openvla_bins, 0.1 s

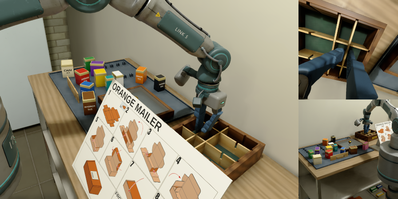R 172 91 810, -4 85 52, -64 -42 65, 13. Base. Camera 565, 4 -86 -51

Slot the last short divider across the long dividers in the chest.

115 117 131 128 129 129 37 128 128 128
